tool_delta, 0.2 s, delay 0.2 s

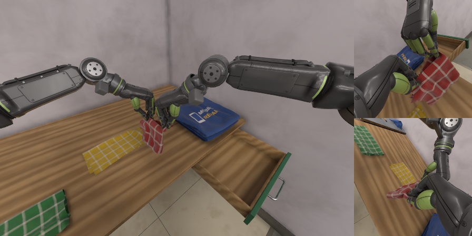R -35 282 351, -10 99 4, -95 -11 30, 0, tips 15 41 125, 22 51 126, 4 48 126, -12 47 121, -28 49 109. L -103 295 416, 20 98 -3, -91 18 -38, 0, tips 15 -37 124, 22 -52 126, 4 -49 126, -13 -47 122, -28 -49 109. Base. Head 0 36. Camera 1295, 0 59 81, 100 0 0

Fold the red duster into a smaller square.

R510512446500501495500t505542474i497475487m501488493l500500500 L508501443503498495501t505459477i497526487m501514492r500500500l500500500 B500500500 E500501
